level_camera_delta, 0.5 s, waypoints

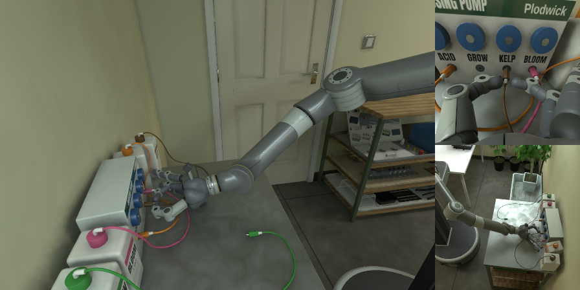R -226 465 521, -97 18 -17, -17 0 98, 15, tips 0 -21 158, 30 124 158, 0 18 160, -30 124 157. Camera 509, -3 47 88, 100 6 0

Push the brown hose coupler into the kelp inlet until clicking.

R501499497500500500500t500500500i500501499m500500500r500500500
